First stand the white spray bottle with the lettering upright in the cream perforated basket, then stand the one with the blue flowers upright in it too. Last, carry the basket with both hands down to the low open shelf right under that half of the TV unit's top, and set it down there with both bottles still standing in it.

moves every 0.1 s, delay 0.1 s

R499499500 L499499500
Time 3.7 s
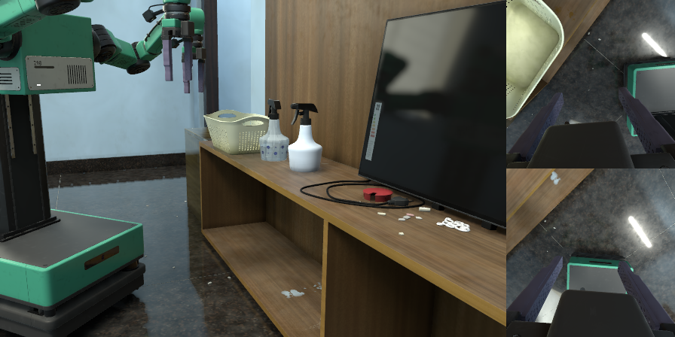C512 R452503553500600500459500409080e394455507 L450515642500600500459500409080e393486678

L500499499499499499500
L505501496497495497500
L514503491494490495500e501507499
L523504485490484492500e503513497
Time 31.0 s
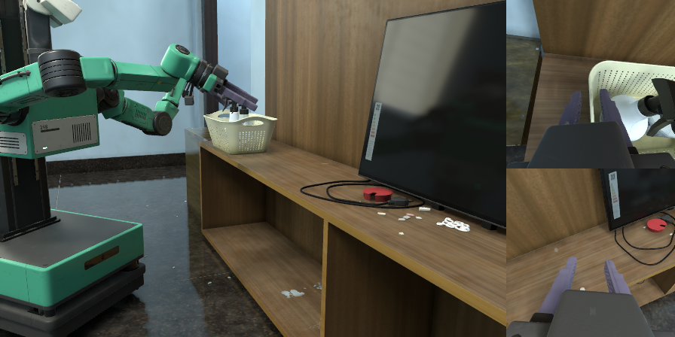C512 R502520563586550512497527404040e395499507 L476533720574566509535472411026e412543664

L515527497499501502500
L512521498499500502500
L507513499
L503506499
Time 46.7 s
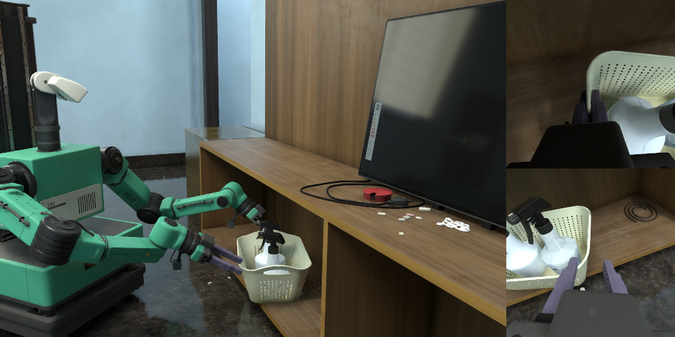C512 R489633554585550516502527404036e387590494 L523644632571569486507473404003e409617645

R477499496 L506499509499489500500
R488499498 L506499508499490500500
R496500499 L506499507499491500500
L504499505499493500500
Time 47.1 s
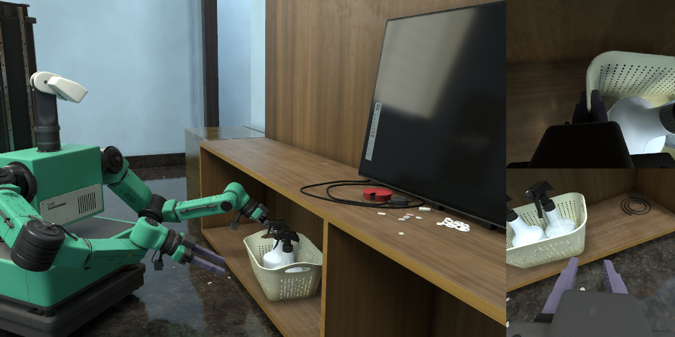C512 R478633553585550516502528404036e382590487 L526644636572569499524473407003e411618641

L502499503499496500500
L501499501499498500500
hold
L500499500
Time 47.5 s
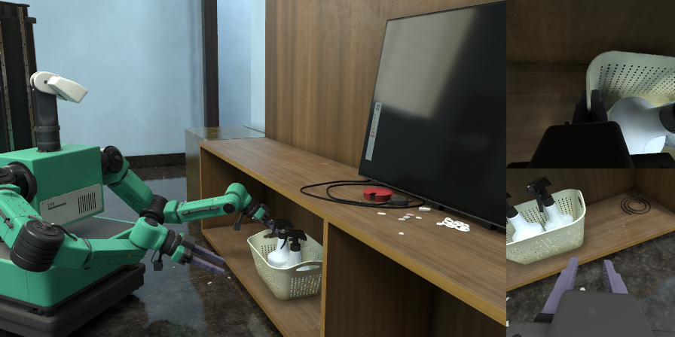C512 R478633552585550516502527404036e382590487 L528644637572569504530473409003e412618639

hold
hold
hold
R501500500 L500499500499499501500
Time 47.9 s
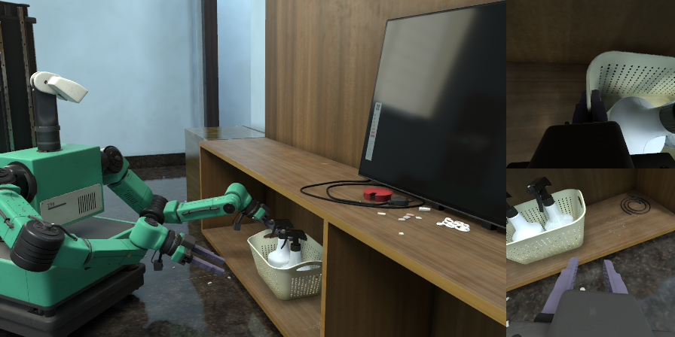C512 R478633552585550516502527404036e382590487 L528644637573569504531473409003e413618639

R501500501 L500500500
L500500500
hold
hold
